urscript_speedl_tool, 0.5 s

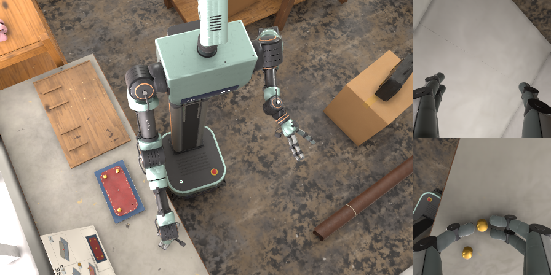R -56 1675 156, 0 100 0, -54 0 -84, 23, tips 0 -21 130, 12 19 131, -12 19 131. L 523 1368 496, 63 23 -74, 61 45 65, 126, tips 0 75 145, 12 -74 147, -12 -74 147. Base. Camera 2539, 6 93 36, 100 -7 0

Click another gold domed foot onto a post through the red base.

speedl(in_tool([0.002, 0.000, 0.001, 0.00, 0.00, 0.00]), a=5) # right
rq_move(236) # right
set_thumb([0.000, 0.015, -0.001]) # right
set_index([0.000, -0.014, -0.001]) # right
set_middle([0.000, -0.013, -0.001]) # right
speedl(in_tool([0.000, 0.000, 0.000, 0.00, 0.00, 0.00]), a=5) # left
rq_move(0) # left
set_thumb([0.000, 0.000, 0.000]) # left
set_index([0.000, 0.000, 0.000]) # left
set_middle([0.000, 0.000, 0.000]) # left
set_base([0.000, 0.000, 0.000])
